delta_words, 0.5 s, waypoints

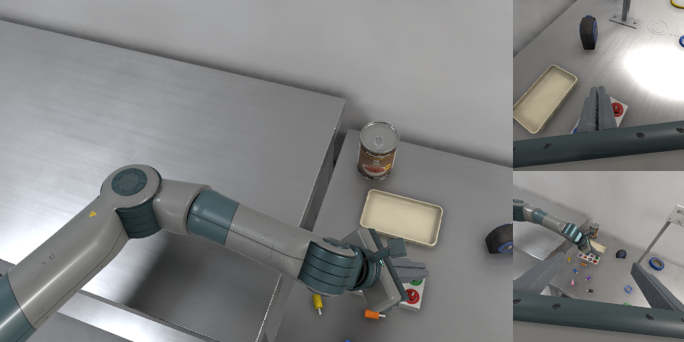R 142 560 -43, 8 48 87, 100 -7 -5, 128. L 204 932 343, 66 72 22, 31 0 -95, 2. Camera 987, -8 85 52, 100 9 0

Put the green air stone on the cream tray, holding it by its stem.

R right 0 tipaway 0 L up 29 tipaway 0 close 2
